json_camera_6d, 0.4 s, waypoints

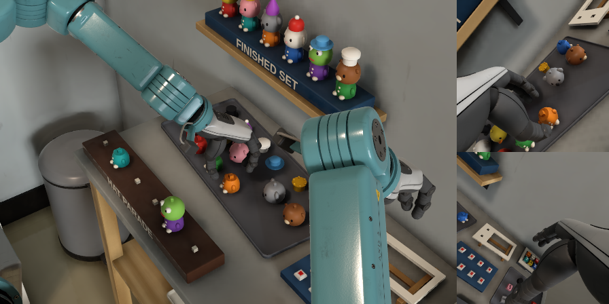R 189 92 773, 0 75 66, 82 -38 43, 96, tips 15 -12 123, 21 106 124, 4 106 125. L 6 30 1138, 0 75 66, -91 28 -31, 51, tips 15 -14 124, 24 -79 126, 6 -80 125. Base. Camera 832, 0 -75 -66
{"right": {"position": [0.189, 0.092, 0.773], "rotation": [-0.573, -0.542, 0.615, 0.820, -0.382, 0.427], "gripper": 0.096, "thumb": [0.015, -0.012, 0.123], "index": [0.021, 0.106, 0.124], "middle": [0.004, 0.106, 0.125]}, "left": {"position": [0.006, 0.030, 1.138], "rotation": [0.421, 0.599, -0.681, -0.907, 0.281, -0.314], "gripper": 0.051, "thumb": [0.015, -0.014, 0.124], "index": [0.024, -0.079, 0.126], "middle": [0.006, -0.080, 0.125]}, "base": [0.000, 0.000, 0.000]}

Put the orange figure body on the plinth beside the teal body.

{"right": {"position": [0.189, 0.092, 0.773], "rotation": [-0.573, -0.542, 0.615, 0.820, -0.382, 0.427], "gripper": 0.096, "thumb": [0.015, -0.012, 0.123], "index": [0.021, 0.106, 0.124], "middle": [0.004, 0.106, 0.125]}, "left": {"position": [0.005, 0.049, 1.154], "rotation": [0.423, 0.598, -0.680, -0.906, 0.282, -0.315], "gripper": 0.035, "thumb": [0.015, -0.021, 0.124], "index": [0.024, -0.070, 0.126], "middle": [0.006, -0.071, 0.125]}, "base": [0.000, 0.000, 0.000]}
